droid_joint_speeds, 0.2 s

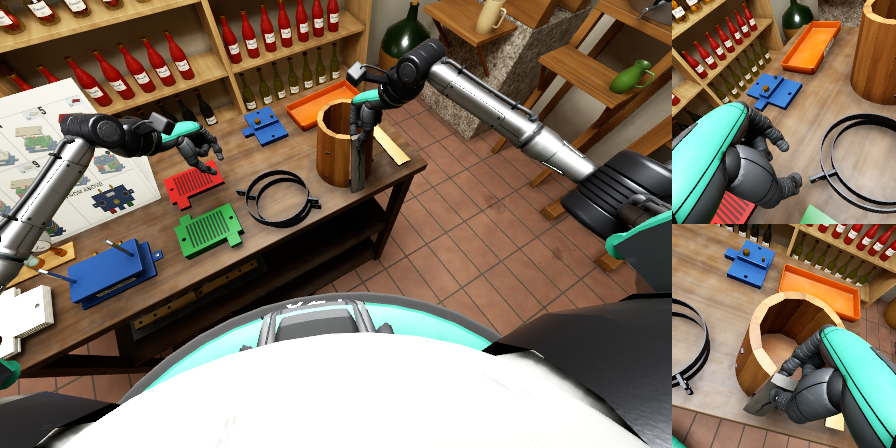R joints 44 38 -50 91 56 -67 30, 514 -123 999, -25 20 -95, 95 25 -20, 0, tips 15 36 124, 17 58 125, 7 44 64, -10 41 57, -22 41 52. L joints 21 44 -26 97 61 -58 11, 503 203 988, -9 -32 -94, -96 27 1, 15, tips 15 -26 124, 15 -69 125, 6 -43 74, -10 -40 66, -21 -40 59. Torso joints 419. Base. Head -8 62. Camera 66 -9 1459, 46 -7 -89, -14 -99 0

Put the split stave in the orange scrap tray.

[0.04, -0.02, 0.00, -0.03, 0.04, -0.10, 0.00, 1.00, 0.000, 0.000, 0.000, 0.000, 0.000, 0.000, 0.000, 0.003, -0.005, -0.001, 0.004, -0.005, 0.000, 0.000, 0.000, 0.00, 0.00, 0.00, 0.00, 0.00, 0.00, 0.00, 0.84, 0.000, 0.000, 0.000, 0.000, 0.000, 0.000, 0.000, 0.000, 0.000, 0.000, 0.000, 0.000, 0.000, 0.000, 0.000, 0.000, 0.000, 0.000, 0.00, 0.00, 0.00]
